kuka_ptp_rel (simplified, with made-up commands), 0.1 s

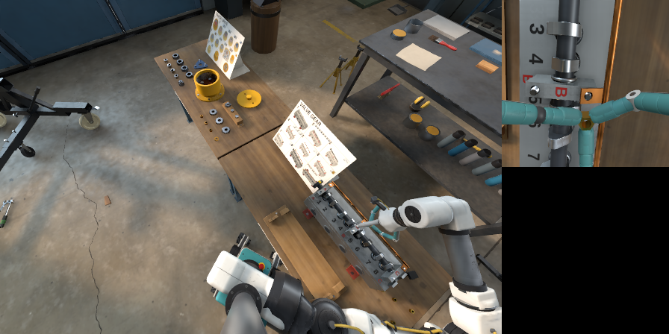R joints 80 76 -58 113 -87 107 -89, 428 -343 201, 4 1 -100, 58 -82 2, 8, tips 0 -10 166, 10 5 167, -9 6 167. Torso joints 304. Base. Camera 94 18 1009, 39 21 -90, 46 -89 -1

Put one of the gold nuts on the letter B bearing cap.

PTP_REL {A1 0.65, A2 0.38, A3 -0.40, A4 2.14, A5 0.45, A6 -0.56, A7 -8.93}
GRIP(0.0)
